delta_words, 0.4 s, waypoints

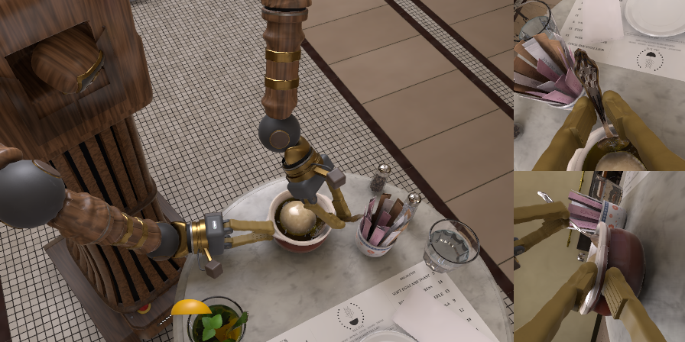R 42 799 417, 99 6 15, -5 100 -1, 7. L 175 731 411, 58 72 -38, -55 -1 -83, 9. Camera 863, 2 82 58, 100 -3 0

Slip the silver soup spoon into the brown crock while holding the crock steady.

R right 0 tipaway 0 close 7 L left 2 down 28 away 4 tipaway 5 tipleft 7 close 9
